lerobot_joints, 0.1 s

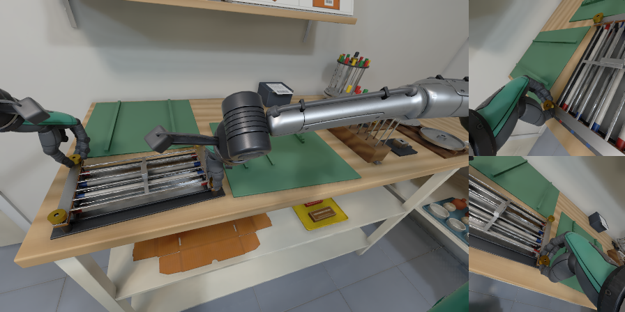R joints 134 52 -114 132 65 -78 93, 482 -136 873, 0 0 -100, 98 -17 0, 16, tips 14 31 124, 23 63 125, 6 62 123, -10 42 56, -22 42 51. L joints 119 47 -104 94 88 -50 18, 634 142 873, 0 1 -100, -86 51 1, 15, tips 15 -31 124, 23 -60 125, 6 -63 125, -10 -42 56, -22 -41 51. Torso joints 140. Base. Head -22 25. Camera 202 -35 1186, 70 -35 -63, -37 -92 10
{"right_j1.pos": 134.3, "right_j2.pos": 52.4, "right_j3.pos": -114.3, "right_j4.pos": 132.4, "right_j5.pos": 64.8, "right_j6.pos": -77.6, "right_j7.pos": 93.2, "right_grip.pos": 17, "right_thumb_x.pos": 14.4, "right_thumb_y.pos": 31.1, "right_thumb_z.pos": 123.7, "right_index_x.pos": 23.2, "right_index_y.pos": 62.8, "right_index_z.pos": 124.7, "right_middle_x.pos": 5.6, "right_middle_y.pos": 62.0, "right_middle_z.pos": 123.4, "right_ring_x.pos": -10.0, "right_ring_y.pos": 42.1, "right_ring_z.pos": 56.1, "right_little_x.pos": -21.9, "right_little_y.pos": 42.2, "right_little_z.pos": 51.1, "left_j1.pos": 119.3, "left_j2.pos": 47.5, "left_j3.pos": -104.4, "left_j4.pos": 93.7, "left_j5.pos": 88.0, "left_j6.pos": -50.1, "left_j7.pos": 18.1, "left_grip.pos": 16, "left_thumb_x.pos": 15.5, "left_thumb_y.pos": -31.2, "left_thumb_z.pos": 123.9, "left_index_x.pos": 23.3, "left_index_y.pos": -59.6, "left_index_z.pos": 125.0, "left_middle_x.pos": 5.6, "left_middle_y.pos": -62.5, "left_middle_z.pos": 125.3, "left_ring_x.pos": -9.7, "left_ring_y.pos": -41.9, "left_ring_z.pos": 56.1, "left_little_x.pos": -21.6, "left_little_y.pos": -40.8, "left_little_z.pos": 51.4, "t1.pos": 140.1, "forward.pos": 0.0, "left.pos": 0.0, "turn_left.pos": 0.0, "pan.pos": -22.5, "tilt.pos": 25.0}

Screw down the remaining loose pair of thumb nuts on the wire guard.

{"right_j1.pos": 132.2, "right_j2.pos": 42.9, "right_j3.pos": -112.1, "right_j4.pos": 127.1, "right_j5.pos": 69.8, "right_j6.pos": -91.6, "right_j7.pos": 115.6, "right_grip.pos": 2, "right_thumb_x.pos": 17.1, "right_thumb_y.pos": 50.3, "right_thumb_z.pos": 117.1, "right_index_x.pos": 22.2, "right_index_y.pos": 55.4, "right_index_z.pos": 122.6, "right_middle_x.pos": 5.5, "right_middle_y.pos": 56.5, "right_middle_z.pos": 121.4, "right_ring_x.pos": -10.1, "right_ring_y.pos": 42.4, "right_ring_z.pos": 55.9, "right_little_x.pos": -21.6, "right_little_y.pos": 42.2, "right_little_z.pos": 50.9, "left_j1.pos": 112.4, "left_j2.pos": 45.7, "left_j3.pos": -96.0, "left_j4.pos": 83.2, "left_j5.pos": 107.7, "left_j6.pos": -54.9, "left_j7.pos": -22.3, "left_grip.pos": 0, "left_thumb_x.pos": 15.1, "left_thumb_y.pos": -50.8, "left_thumb_z.pos": 117.1, "left_index_x.pos": 21.6, "left_index_y.pos": -50.6, "left_index_z.pos": 121.8, "left_middle_x.pos": 5.7, "left_middle_y.pos": -51.8, "left_middle_z.pos": 120.2, "left_ring_x.pos": -10.2, "left_ring_y.pos": -42.9, "left_ring_z.pos": 55.5, "left_little_x.pos": -21.5, "left_little_y.pos": -41.6, "left_little_z.pos": 50.6, "t1.pos": 140.1, "forward.pos": 0.1, "left.pos": -0.1, "turn_left.pos": 0.0, "pan.pos": -22.3, "tilt.pos": 24.9}
